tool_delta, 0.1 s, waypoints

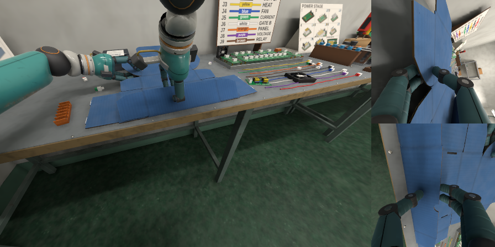R -40 168 335, -15 86 49, -36 -51 78, 31, tips 0 -28 144, 12 20 146, -12 20 146. L -196 174 513, 71 31 63, 49 -86 -13, 0, tips 0 6 143, 12 -11 146, -12 -8 145. Base. Head 6 42. Camera 1022, 0 67 74, 100 0 0

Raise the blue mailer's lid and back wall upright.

R504500508485497474507t500498501i500503500m500503500 L498506500499499502500t500491495i500510496m500508496 B500500500 E499495
